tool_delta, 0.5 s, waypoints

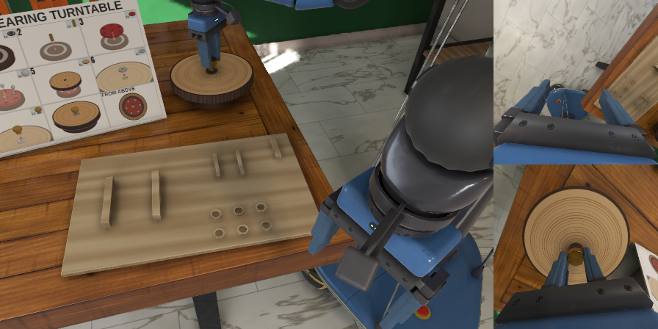R -98 486 879, 0 100 0, -49 0 -87, 31. L 114 373 203, -13 99 2, -62 -10 78, 94. Base. Camera 584, -1 70 71, 100 1 0

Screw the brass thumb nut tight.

R500500500500500626469 L500500500 B500500500
